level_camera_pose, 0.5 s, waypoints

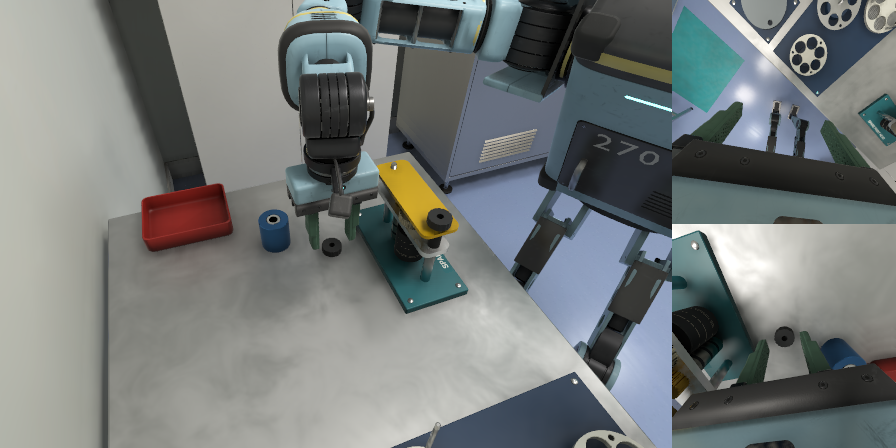R -2 452 430, 0 100 0, -94 0 -34, 44. L 366 275 159, 0 100 0, -78 0 63, 110. Base. Camera 491, 0 71 71, 100 -1 0
R499613357500600500406500466044 L592569290500600500422500563110 B500500500

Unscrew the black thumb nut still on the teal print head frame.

R508586353500600499406500533044
